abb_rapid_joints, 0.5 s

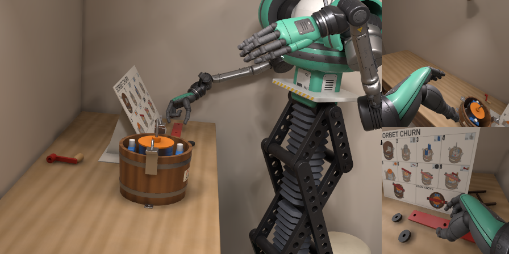R joints -39 33 23 100 87 -34 -7, 323 -398 64, 24 58 -78, 92 -39 -1, 32, tips 15 14 124, 15 79 126, 6 43 74, -10 40 66, -21 39 59. L joints 13 43 39 113 72 -88 41, 438 411 488, 36 -68 -63, -91 -42 -6, 96, tips 15 12 123, 21 -106 124, 4 -106 125, -13 -107 122, -28 -104 102. Torso joints 444. Base. Camera 1021 1459 645, -36 -89 -29, -93 35 8
T_ROB_R: MoveAbsJ [-38.8,33.3,22.5,99.6,87.1,-34.2,-6.6], vmax, fine, tool0;
T_ROB_R: g_MoveTo 32.0;
T_ROB_R: Set_thumb [15.3,14.2,124.3];
T_ROB_R: Set_index [15.0,79.2,125.7];
T_ROB_R: Set_middle [6.4,43.2,74.1];
T_ROB_R: Set_ring [-9.6,40.3,65.9];
T_ROB_R: Set_little [-21.0,39.3,59.5];
T_ROB_L: MoveAbsJ [12.7,42.8,38.8,112.9,72.2,-88.3,41.3], vmax, fine, tool0;
T_ROB_L: g_MoveTo 96.0;
T_ROB_L: Set_thumb [15.1,12.0,123.1];
T_ROB_L: Set_index [21.1,-105.7,124.2];
T_ROB_L: Set_middle [4.0,-106.2,125.3];
T_ROB_L: Set_ring [-12.6,-106.9,121.5];
T_ROB_L: Set_little [-28.1,-104.4,102.2];
Set_torso [444.0];
Set_base [0.0,0.0,0.0];

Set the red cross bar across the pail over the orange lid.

T_ROB_R: MoveAbsJ [-38.7,33.1,22.3,99.2,86.1,-33.2,-6.8], vmax, fine, tool0;
T_ROB_R: Set_thumb [15.4,14.1,125.1];
T_ROB_R: Set_index [15.0,79.4,125.7];
T_ROB_R: Set_middle [6.4,43.4,73.8];
T_ROB_R: Set_ring [-9.6,40.4,66.1];
T_ROB_R: Set_little [-21.6,39.5,59.2];
Set_base [-0.1,0.1,0.0];
